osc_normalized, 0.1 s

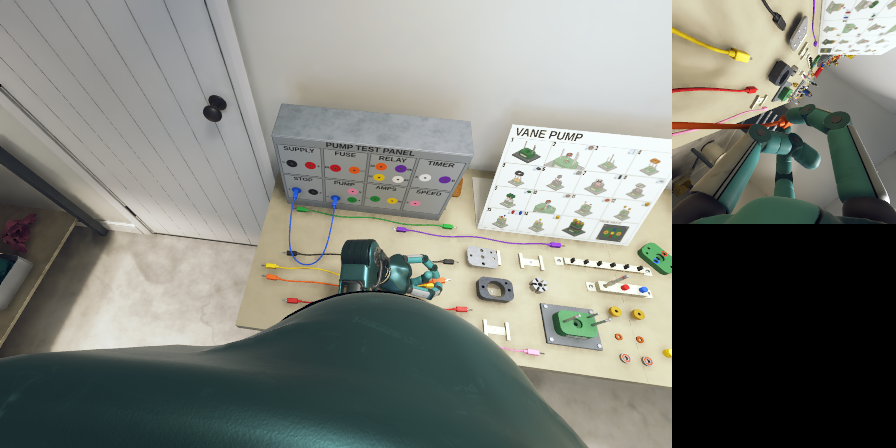R 409 -116 960, 32 -85 -41, 15 -38 91, 20, tips 0 29 106, 10 6 148, -12 7 149. Base. Head 18 61. Camera 93 21 1688, 47 15 -87, 32 -95 0

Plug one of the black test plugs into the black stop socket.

[0.014, -0.057, -0.106, 0.085, 0.023, -0.056, 0.93, 0.000, 0.000, 0.000, 0.000, 0.000, 0.000, 0.000, 0.000, 0.000, 0.000, 0.000, 0.000, 0.000, 0.000]
